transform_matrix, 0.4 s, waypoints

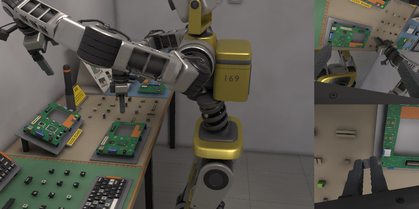R 360 -148 924, 1 0 -100, -28 96 0, 13. L 474 180 1243, -9 -54 -83, 16 -83 53, 110. Base. Camera -37 1197 1569, 17 -90 -41, -98 -18 -2
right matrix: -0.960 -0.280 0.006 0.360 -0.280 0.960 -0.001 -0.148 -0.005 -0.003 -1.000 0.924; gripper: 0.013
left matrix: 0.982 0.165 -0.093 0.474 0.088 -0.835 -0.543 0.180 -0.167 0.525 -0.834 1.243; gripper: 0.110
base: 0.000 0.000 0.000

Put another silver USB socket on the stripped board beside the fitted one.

right matrix: -1.000 -0.005 0.000 0.327 -0.005 1.000 0.003 -0.111 0.000 0.003 -1.000 0.919; gripper: 0.000
left matrix: 0.982 0.165 -0.093 0.475 0.089 -0.835 -0.544 0.180 -0.167 0.526 -0.834 1.243
